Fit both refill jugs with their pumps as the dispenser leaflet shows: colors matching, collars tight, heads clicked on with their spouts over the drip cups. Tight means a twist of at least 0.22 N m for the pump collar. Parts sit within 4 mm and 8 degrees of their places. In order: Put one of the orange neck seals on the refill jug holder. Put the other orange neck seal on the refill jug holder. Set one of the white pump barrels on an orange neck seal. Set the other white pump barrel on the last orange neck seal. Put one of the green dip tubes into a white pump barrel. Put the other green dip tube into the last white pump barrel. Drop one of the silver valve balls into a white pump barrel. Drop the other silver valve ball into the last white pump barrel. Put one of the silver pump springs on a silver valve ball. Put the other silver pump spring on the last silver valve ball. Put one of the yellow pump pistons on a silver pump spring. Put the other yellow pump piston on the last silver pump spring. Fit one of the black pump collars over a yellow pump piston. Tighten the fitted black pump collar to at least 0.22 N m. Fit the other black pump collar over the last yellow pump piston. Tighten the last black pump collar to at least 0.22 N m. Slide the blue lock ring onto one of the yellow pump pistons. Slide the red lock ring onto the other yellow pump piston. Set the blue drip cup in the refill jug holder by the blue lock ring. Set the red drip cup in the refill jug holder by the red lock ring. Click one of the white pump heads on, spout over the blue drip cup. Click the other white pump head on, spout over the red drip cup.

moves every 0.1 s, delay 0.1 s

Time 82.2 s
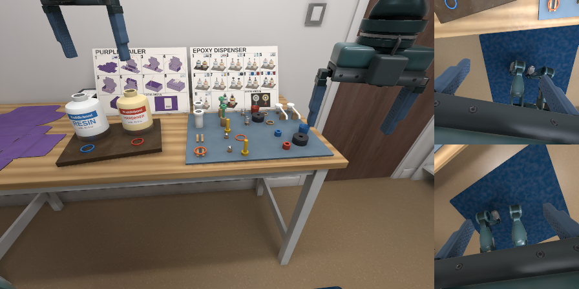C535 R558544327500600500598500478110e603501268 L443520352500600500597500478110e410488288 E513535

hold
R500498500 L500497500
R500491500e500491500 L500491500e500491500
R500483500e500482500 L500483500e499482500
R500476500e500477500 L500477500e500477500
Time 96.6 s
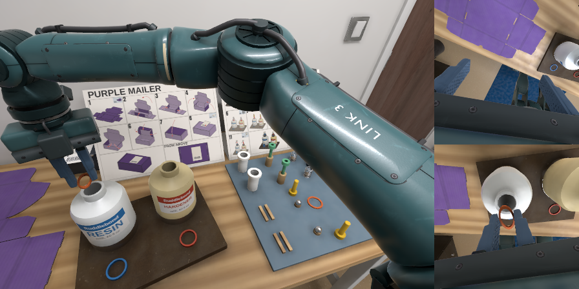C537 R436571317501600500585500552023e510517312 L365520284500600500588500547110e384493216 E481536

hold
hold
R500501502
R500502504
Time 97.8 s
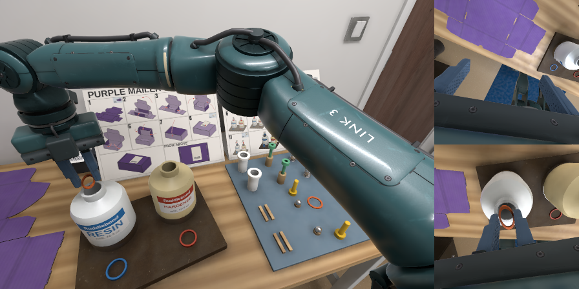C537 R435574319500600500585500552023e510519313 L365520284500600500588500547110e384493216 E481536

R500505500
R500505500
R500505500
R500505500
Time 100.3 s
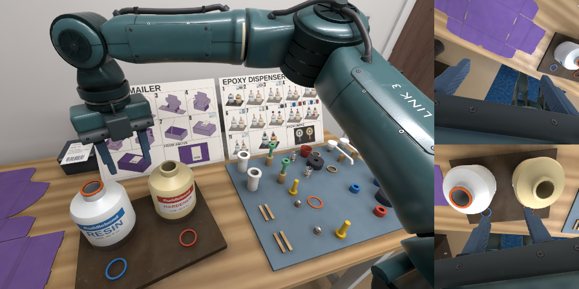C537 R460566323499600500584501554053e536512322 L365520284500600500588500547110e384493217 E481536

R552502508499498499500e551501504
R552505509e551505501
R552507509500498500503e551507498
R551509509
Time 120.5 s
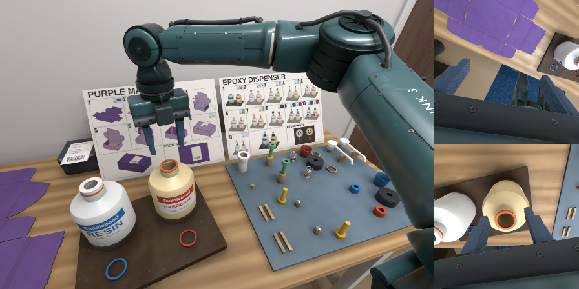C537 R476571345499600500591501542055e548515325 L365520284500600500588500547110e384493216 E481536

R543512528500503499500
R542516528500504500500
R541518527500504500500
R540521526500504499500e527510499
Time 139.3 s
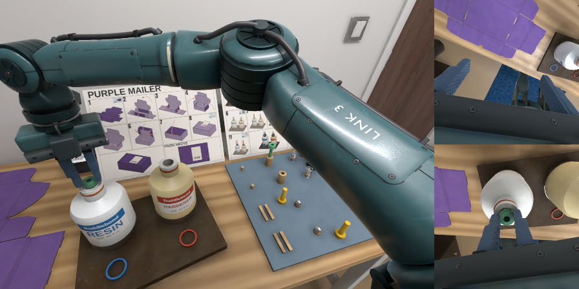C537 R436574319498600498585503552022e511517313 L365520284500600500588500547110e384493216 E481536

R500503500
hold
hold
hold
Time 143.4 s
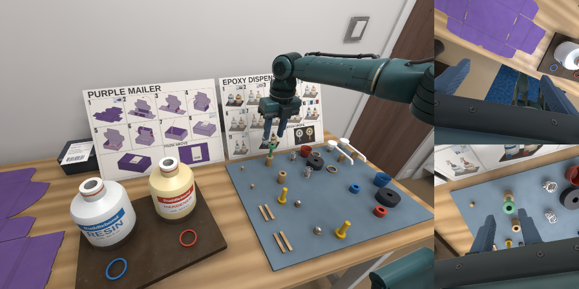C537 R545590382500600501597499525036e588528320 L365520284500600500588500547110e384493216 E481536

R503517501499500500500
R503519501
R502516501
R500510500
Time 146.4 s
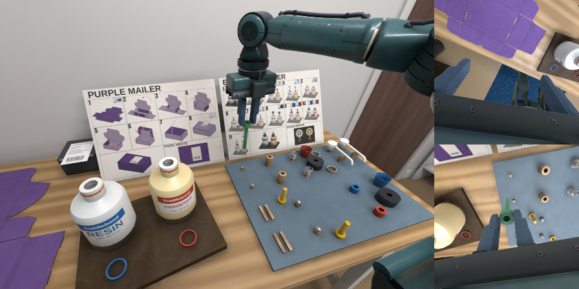C537 R516565363500600500594500535022e577514320 L365520284500600500588500547110e384493216 E481536

R461479476500497500500e476486502
R461479475500496500500e474486501
R460479475500496500500e473487500
R460480475500497500500e471487499
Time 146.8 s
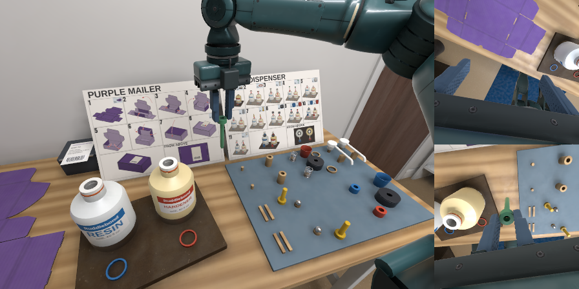C537 R501557354501600500592499539022e569509321 L365520284500600500588500547110e384493216 E481536

R459483475499497501500e469488498
R459487475499497501500e468490497
R462492476500497500500
R466496479500498500500
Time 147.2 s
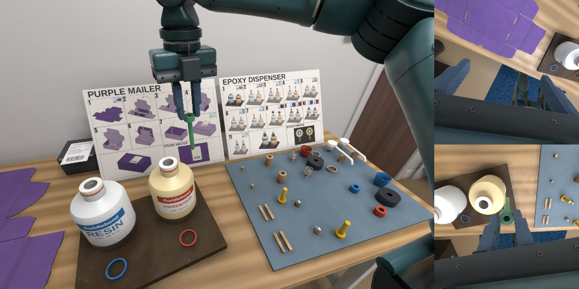C537 R483550343500600499590500543022e555504320 L365520284500600500588500547110e384493216 E481536

R472500483
R479502487
R489502493
hold
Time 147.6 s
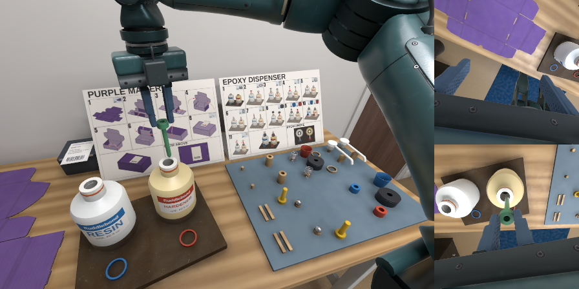C537 R472550336500600499590500544022e544503319 L365520284500600500588500547110e384493217 E481536

R500500500
hold
hold
R500503501499500500500
R500506502498500501500
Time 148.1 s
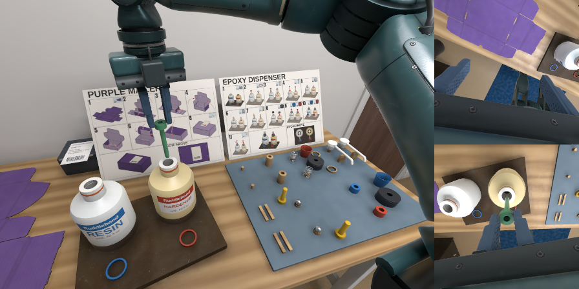C537 R472550336500600499590500544022e544503319 L365520284500600500588500547110e384493217 E481536

R500514502498500501500
R500521500e502506504
R499528500e502507504
R500531500
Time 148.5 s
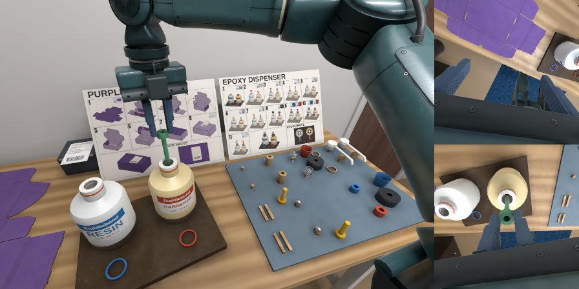C537 R472559336499600497590502544022e545507321 L365520284500600500588500547110e384493217 E481536

R500527501
R500520501
R500510500
R500503499
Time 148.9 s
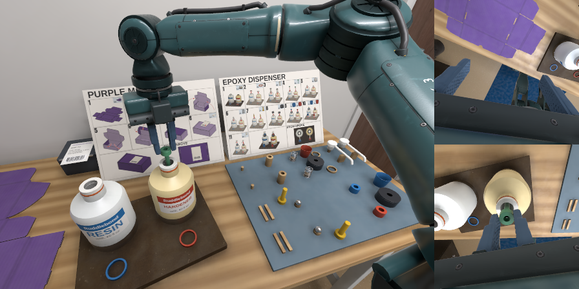C537 R472568336499600497590502544022e545511323 L365520284500600500588500547110e384493216 E481536

hold
R500500500
hold
R500502500
R501504499501500500500
R501505499
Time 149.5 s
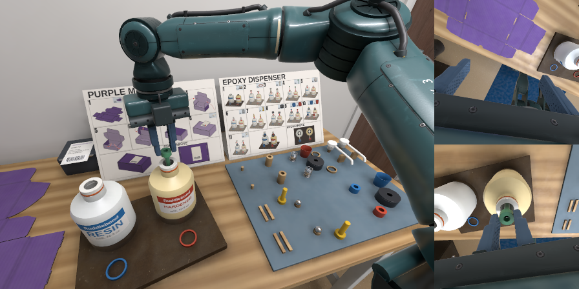C537 R472569336499600497590502544022e546511323 L365520284500600500588500547110e384493216 E481536

R500504500
R500504501
R500503500
R500503500
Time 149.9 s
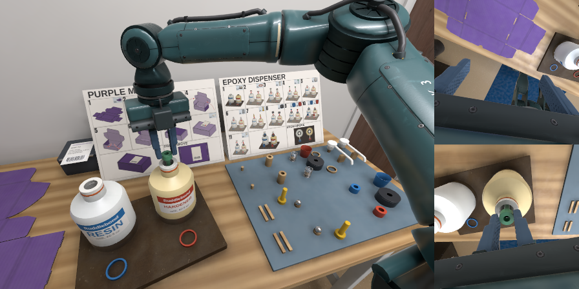C537 R472571336499600498590502544022e546511323 L365520284500600500588500547110e384493216 E481536

R500503500
R500504500
R500505500
R500505500
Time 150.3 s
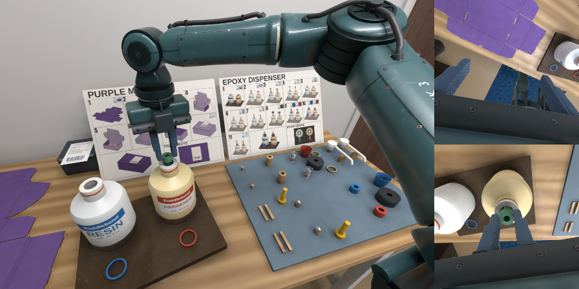C537 R472572336499600498590502544022e546512324 L365520284500600500588500547110e384493216 E481536

R500504500
R500503500
R500503500
R500503500
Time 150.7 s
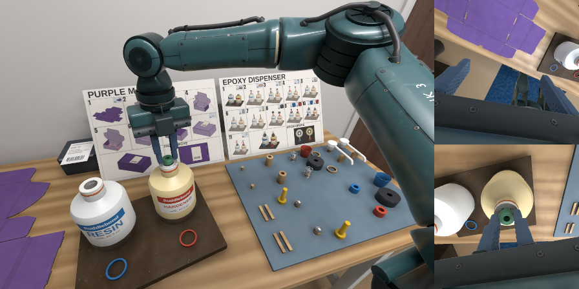C537 R472574336499600498590502544022e546513324 L365520284500600500588500547110e384493216 E481536

R500503500
hold
R500501500
hold
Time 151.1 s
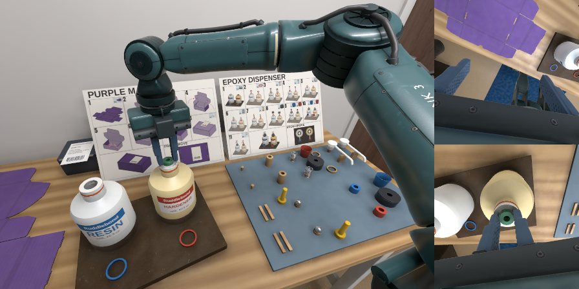C537 R472575336499600498590502544022e546513324 L365520284500600500588500547110e384493216 E481536

hold
hold
R500500500500500500511
hold
hold
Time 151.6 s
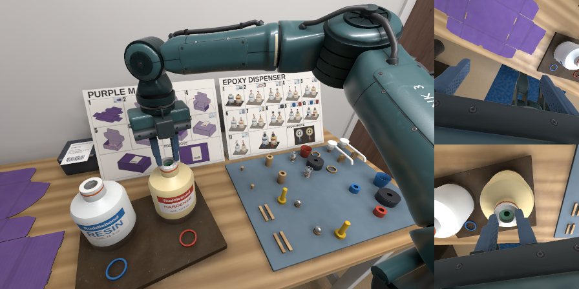C537 R472575336499600498590502544032e546514324 L365520284500600500588500547110e384493216 E481536

hold
R503494500
R508485500e507491497
R519485501e519490497
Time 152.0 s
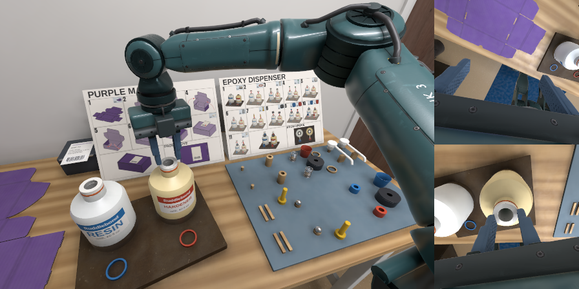C537 R473572336499600498590502544033e547512324 L365520284500600500588500547110e384493216 E481536

R533494501500501500500e533495498
R543503501e542500498
R548508502501501500500e546503496
R549511502501501500497e546507495
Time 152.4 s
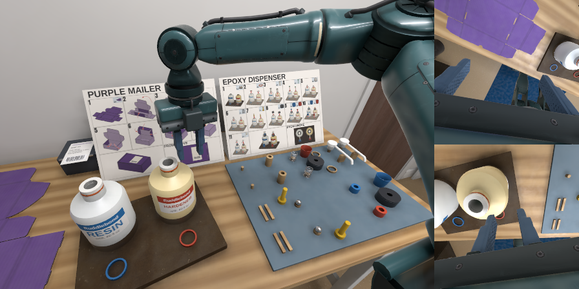C537 R490572336499600499590502543033e564511322 L365520284500600500588500547110e384493216 E481536

R548515501500501499500e545510493
R547517501500501499500e542511491
R546518502500502499500e542512488
R546519502
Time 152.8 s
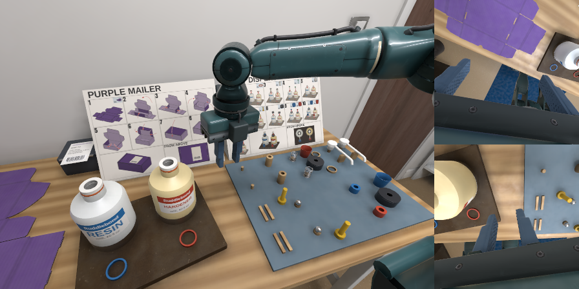C537 R511579337499600500591501541030e584516318 L365520284500600500588500547110e384493216 E481536

R546520501500501500500
R547520501500501500500
R546520502501501499500
R546520502501501499500
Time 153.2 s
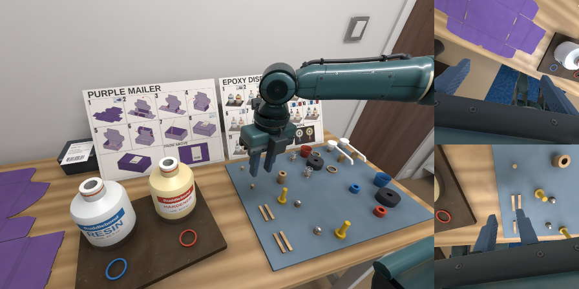C537 R529587338499600500592501540030e597522313 L365520284500600500588500547110e384493216 E481536

R545520501500501499500e532517474
R543520501500501499500e528516474
R538519502e522516477
R532517501500501500500e518514479
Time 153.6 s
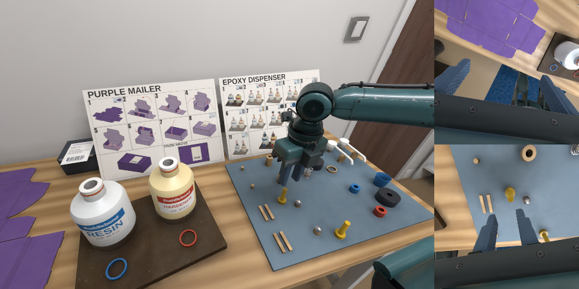C537 R548596338500600501592500539030e611531302 L365520284500600500588500547110e384493217 E481536

R526513501
R517508500
hold
R501501500
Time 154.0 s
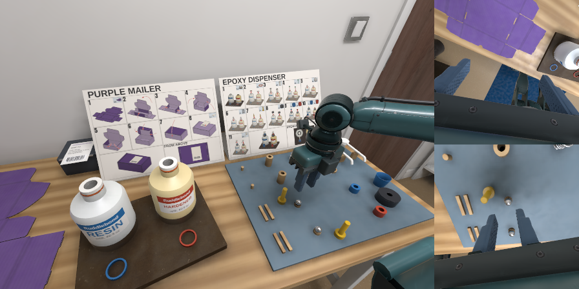C537 R558601338499600501592500538030e618536294 L365520284500600500588500547110e384493217 E481536

hold
hold
R500510500
R500522501500500499500
R501528501
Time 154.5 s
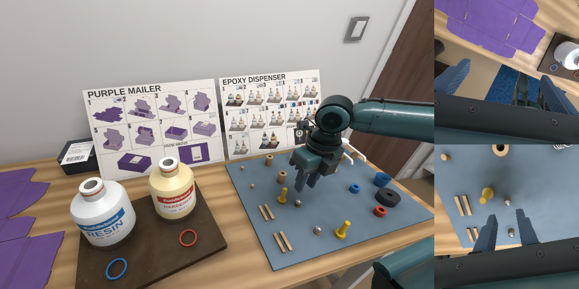C537 R558602338500600500592500538030e618536294 L365520284500600500588500547110e384493217 E481536

R501528500
R500523500
R500518500
R500511500500501500500
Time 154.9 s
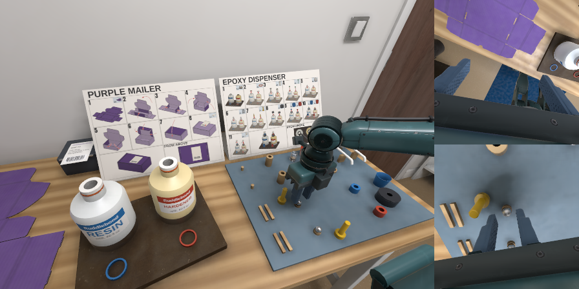C537 R558614338501600500592499538030e616538296 L365520284500600500588500547110e384493216 E481536

R500505500
hold
hold
R500500500500500500482
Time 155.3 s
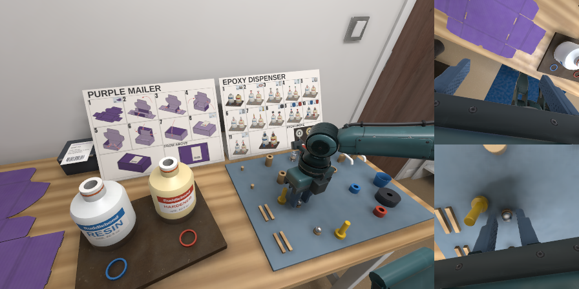C537 R558617338501600500593499537030e616538297 L365520284500600500588500547110e384493216 E481536

hold
hold
hold
hold
